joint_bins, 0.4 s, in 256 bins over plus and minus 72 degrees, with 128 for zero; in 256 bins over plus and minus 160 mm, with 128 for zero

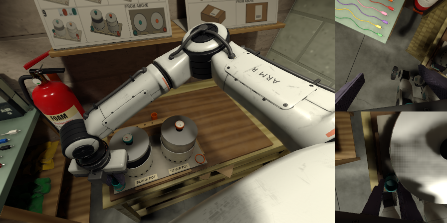R joints 95 1 -112 98 92 -68 118, 351 53 833, 0 0 -100, -36 -93 0, 30. L joints 145 68 -111 106 -62 114 -115, 350 360 1158, 0 0 -100, 42 -91 0, 128. Torso joints 360. Base. Head -26 47. Camera 142 -35 1329, 61 -30 -73, -44 -90 0

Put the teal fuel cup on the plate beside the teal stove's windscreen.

126 127 127 127 126 129 128 50 128 128 128 128 128 128 128 255 128 128 128 128 128 128
